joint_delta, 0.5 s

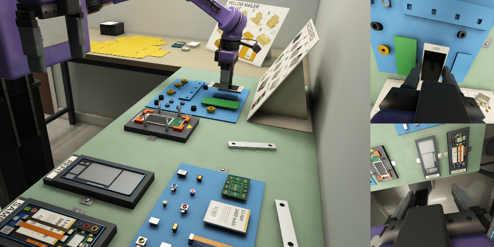R joints 158 66 46 123 81 116 -170, 381 -272 260, 0 0 -100, 0 -100 0, 94. L joints 110 44 52 82 -47 -82 -127, 578 299 54, 0 0 -100, 0 100 0, 54. Torso joints 698. Base. Camera 767 -700 411, -28 84 -46, 94 34 4

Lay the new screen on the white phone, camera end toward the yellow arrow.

R500500500501500500501500 L564411499653502531703496 B500500500
